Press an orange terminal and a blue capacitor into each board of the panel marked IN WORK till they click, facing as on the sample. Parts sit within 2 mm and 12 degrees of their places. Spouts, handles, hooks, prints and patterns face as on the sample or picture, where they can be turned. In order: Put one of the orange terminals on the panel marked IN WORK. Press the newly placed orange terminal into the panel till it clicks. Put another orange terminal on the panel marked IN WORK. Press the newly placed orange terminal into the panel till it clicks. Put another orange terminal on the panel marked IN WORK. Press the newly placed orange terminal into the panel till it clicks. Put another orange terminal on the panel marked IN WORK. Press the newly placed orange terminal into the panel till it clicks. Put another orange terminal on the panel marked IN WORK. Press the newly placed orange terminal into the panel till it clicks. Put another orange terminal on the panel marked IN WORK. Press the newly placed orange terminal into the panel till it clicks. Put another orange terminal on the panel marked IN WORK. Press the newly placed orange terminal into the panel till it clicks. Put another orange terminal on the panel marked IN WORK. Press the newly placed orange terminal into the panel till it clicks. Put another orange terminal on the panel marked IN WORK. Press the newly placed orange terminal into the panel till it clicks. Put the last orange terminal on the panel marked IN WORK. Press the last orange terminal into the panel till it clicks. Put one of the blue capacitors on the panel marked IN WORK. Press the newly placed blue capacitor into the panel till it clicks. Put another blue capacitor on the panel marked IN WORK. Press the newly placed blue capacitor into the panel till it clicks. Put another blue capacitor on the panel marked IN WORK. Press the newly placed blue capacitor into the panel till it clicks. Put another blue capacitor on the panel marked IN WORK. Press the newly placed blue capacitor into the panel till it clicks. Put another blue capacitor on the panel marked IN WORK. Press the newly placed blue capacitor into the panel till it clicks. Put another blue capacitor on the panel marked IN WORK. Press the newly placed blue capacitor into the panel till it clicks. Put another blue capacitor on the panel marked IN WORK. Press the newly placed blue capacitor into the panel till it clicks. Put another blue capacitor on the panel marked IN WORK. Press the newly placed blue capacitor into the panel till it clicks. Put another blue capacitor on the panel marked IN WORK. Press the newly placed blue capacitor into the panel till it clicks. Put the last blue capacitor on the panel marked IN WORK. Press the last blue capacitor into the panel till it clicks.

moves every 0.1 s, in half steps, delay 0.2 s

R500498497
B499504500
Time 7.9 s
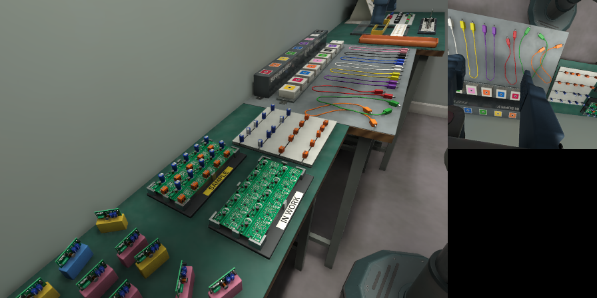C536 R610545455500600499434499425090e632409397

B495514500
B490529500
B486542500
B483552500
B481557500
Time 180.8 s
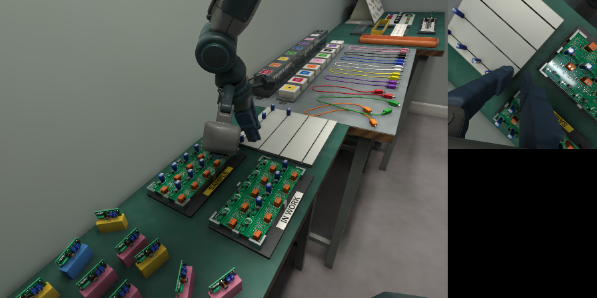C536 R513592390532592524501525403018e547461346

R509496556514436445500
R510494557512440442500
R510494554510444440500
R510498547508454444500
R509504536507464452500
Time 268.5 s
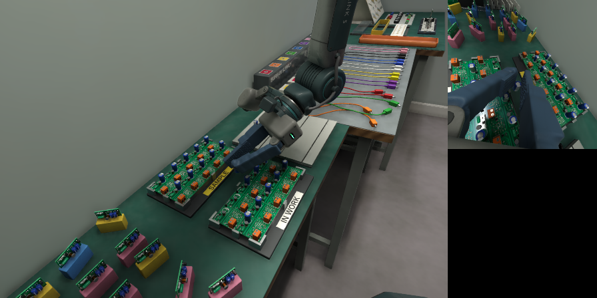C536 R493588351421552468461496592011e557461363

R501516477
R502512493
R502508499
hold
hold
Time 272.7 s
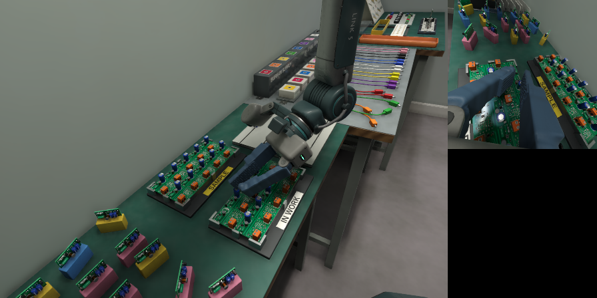C536 R496592346420550466458495591015e554466362

R500516497
R500504497
R502500496
hold
hold
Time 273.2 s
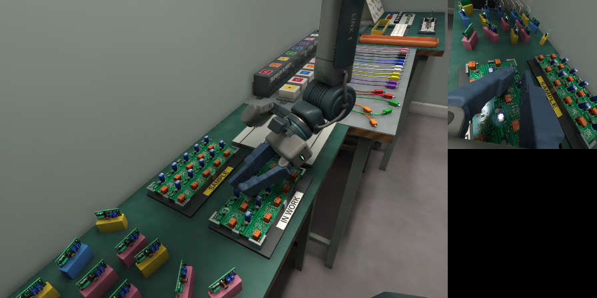C536 R496592346421551466458497591015e555465362

hold
R502490499
R502480499500500500503
R503482500504498499500
R506494505509494498500
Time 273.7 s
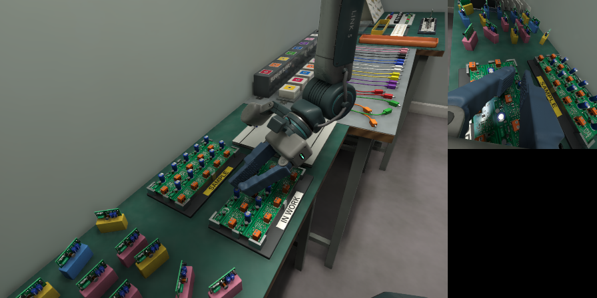C536 R496590346421552466458496591016e555463361

R507500517521484495500
R510500530536474491500
R515500541549462486500
R518500549555452484500
R519502553557446483500
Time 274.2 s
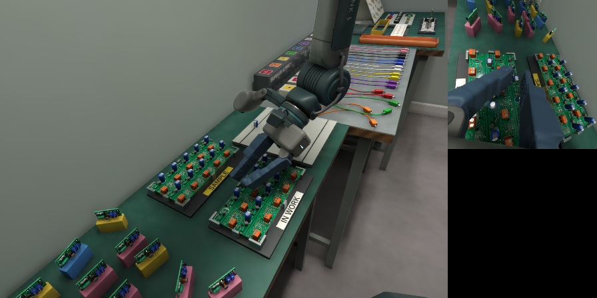C536 R498590351431565467442479579018e558456360

R519502553556442481500
R519502553552438479500
R518500554547436480500
R516500553543436481500
R517498550537436480500
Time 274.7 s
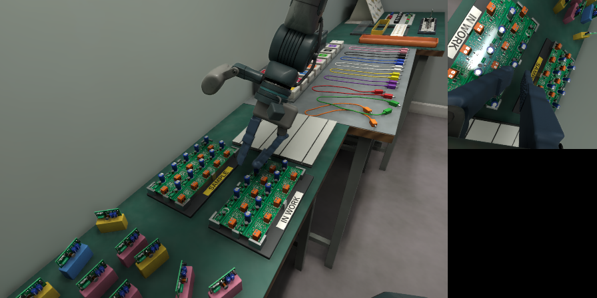C536 R503591366464590476407468516018e560448357

R517498550533434478500
R518500551532430476500
R521500552531428475500
R524500552529428471500
R524500552523426468500
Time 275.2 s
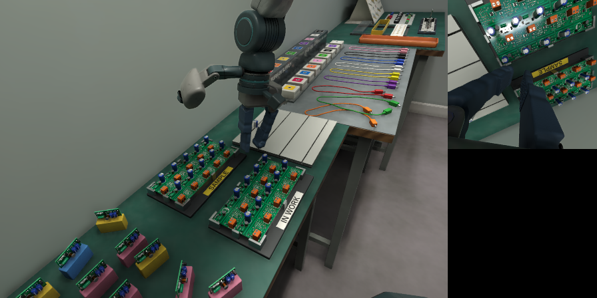C536 R508592380495600492413492451018e557449354

R521498552521426467500
R522498553518426464500
R524498552516428461500
R524498552514428458500
R522496553512430456500
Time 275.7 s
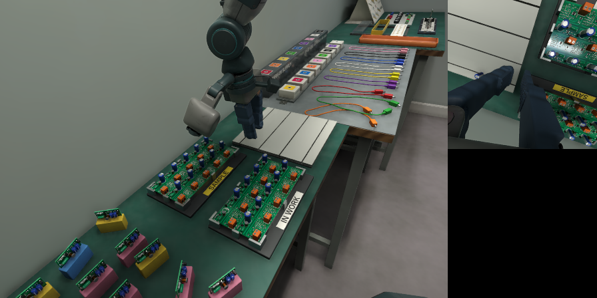C536 R512592393521597513458521412018e552457352

R522496553510432453500
R522496553508434450500
R522496553505436446500
R522494553503438443500
R524494552502442439500
